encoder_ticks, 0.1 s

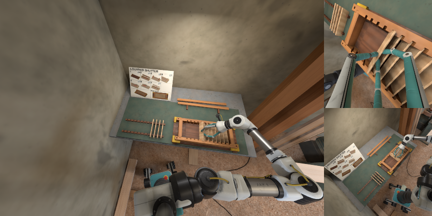R joints 79 110 -93 109 -54 64 -86, 354 -415 81, 20 53 -83, -28 -78 -56, 17, tips 0 -5 199, 17 10 199, -17 10 199. Torso joints 289. Base. Camera 115 -26 998, 50 -10 -86, -21 -98 -1
2945,3303,990,3286,1429,2772,1070,17,0,-5,199,17,10,199,-17,10,199,289,0,0,2048

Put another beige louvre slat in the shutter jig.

2952,3298,981,3291,1423,2764,1077,2,0,6,194,17,3,198,-17,3,198,287,0,0,2048
